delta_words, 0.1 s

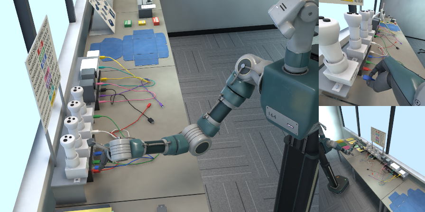R -280 1026 1093, -47 89 0, 1 0 100, 2, tips 15 34 125, 16 58 126, 7 45 63, -10 43 56, -22 42 51. Base. Camera 1168, -3 57 82, 100 5 0

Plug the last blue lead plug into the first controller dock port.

R left 6 down 1 near 2 cw 3 tipleft 1 close 2t503520493i503481493m500499500r500499500l501499500 B500500500
